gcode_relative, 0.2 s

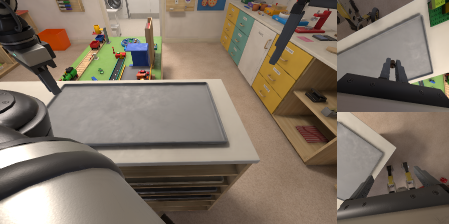R 403 8 317, 0 0 -100, 0 -100 0, 110. L 151 518 178, 1 0 -100, -8 100 0, 14. Base. Head 40 46. Camera 101 52 430, 53 45 -72, 64 -76 0

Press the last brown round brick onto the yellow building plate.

T2 G91 G1 X-37.2 Y24.0 Z18.9 A0.3 B-0.1 C5.8 S0.3
